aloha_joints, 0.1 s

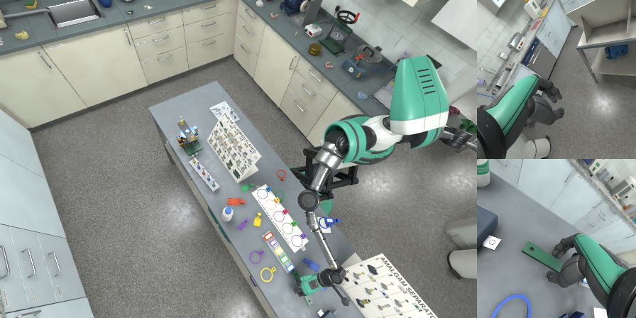R joints 49 39 -47 58 19 -83 94, 565 -463 15, 0 0 -100, 16 -99 0, 38, tips 15 20 124, 24 73 126, 7 73 125, -10 40 66, -21 39 60. L joints 31 72 -1 103 84 -84 -7, 468 401 321, 0 0 -100, -92 39 0, 18, tips 15 -31 124, 23 -64 125, 6 -63 125, -10 -40 66, -22 -39 59. Torso joints 336. Base. Camera 384 -872 1214, -42 20 -88, 25 96 10
[0.536, 1.249, -0.021, 1.791, 1.458, -1.460, -0.130, 0.19, 0.015, -0.031, 0.124, 0.023, -0.064, 0.125, 0.006, -0.063, 0.125, -0.010, -0.040, 0.066, -0.022, -0.039, 0.059, 0.848, 0.683, -0.822, 1.019, 0.338, -1.454, 1.649, 0.40, 0.015, 0.020, 0.124, 0.024, 0.073, 0.126, 0.007, 0.073, 0.125, -0.010, 0.040, 0.066, -0.021, 0.039, 0.060, 0.336, 0.000, 0.000, 0.000]

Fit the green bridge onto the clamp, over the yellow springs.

[0.541, 1.248, -0.026, 1.790, 1.456, -1.461, -0.129, 0.19, 0.015, -0.030, 0.124, 0.024, -0.064, 0.125, 0.006, -0.063, 0.125, -0.010, -0.040, 0.066, -0.021, -0.039, 0.059, 0.847, 0.681, -0.822, 1.014, 0.337, -1.449, 1.650, 0.40, 0.015, 0.020, 0.124, 0.024, 0.074, 0.126, 0.007, 0.074, 0.125, -0.010, 0.040, 0.066, -0.021, 0.039, 0.059, 0.336, 0.000, 0.000, 0.000]
